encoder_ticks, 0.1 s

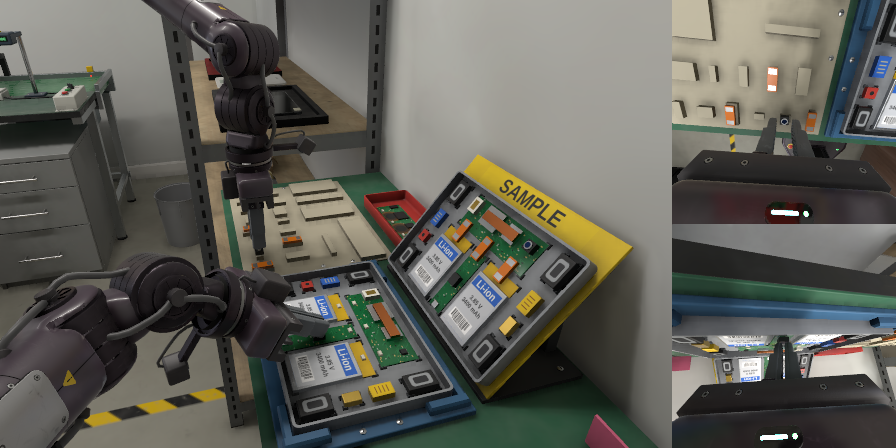R joints 14 19 -76 99 42 -47 23, 452 57 23, 77 25 -59, -30 95 1, 2. L joints 88 58 -117 106 -63 -9 -44, 411 283 32, 0 0 -100, 0 -100 0, 21. Torso joints 773. Base. Camera 358 -368 399, 24 85 -47, 96 -28 0
2211,2269,1184,3180,2531,1516,2307,2,3051,2712,718,3255,1334,1951,1548,21,773,0,0,2048

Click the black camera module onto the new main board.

2208,2267,1190,3165,2510,1507,2317,6,3052,2710,719,3254,1333,1953,1549,21,772,0,0,2048
